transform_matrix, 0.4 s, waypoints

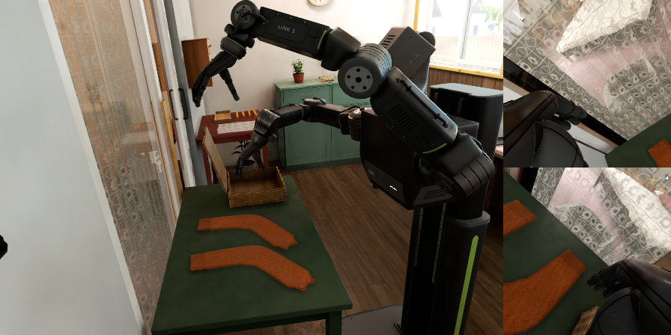R 455 -325 171, -8 7 -99, 100 -4 -8, 81, tips 13 -10 103, 18 89 104, 3 90 105, -11 90 102, -24 88 86. L 567 -62 504, 0 0 -100, -100 0 0, 81, tips 13 10 103, 18 -89 104, 3 -90 105, -11 -90 102, -24 -88 86. Base. Camera 629 774 655, -15 -91 -38, -98 19 -9
right matrix: 0.047 0.996 -0.079 0.455 0.997 -0.042 0.067 -0.325 0.063 -0.082 -0.995 0.171; gripper: 0.081; thumb: 0.013 -0.010 0.103; index: 0.018 0.089 0.104; middle: 0.003 0.090 0.105; ring: -0.011 0.090 0.102; little: -0.024 0.088 0.086
left matrix: 0.001 -1.000 -0.002 0.567 -1.000 -0.001 0.002 -0.062 -0.002 0.002 -1.000 0.504; gripper: 0.081; thumb: 0.013 0.010 0.103; index: 0.018 -0.089 0.104; middle: 0.003 -0.090 0.105; ring: -0.011 -0.090 0.102; little: -0.024 -0.088 0.086
base: 0.000 0.000 0.000

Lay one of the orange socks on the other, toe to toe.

right matrix: -0.044 0.999 0.004 0.471 0.999 0.044 0.003 -0.273 0.003 0.004 -1.000 0.162
left matrix: 0.001 -1.000 -0.002 0.566 -1.000 -0.001 0.001 -0.062 -0.001 0.002 -1.000 0.504
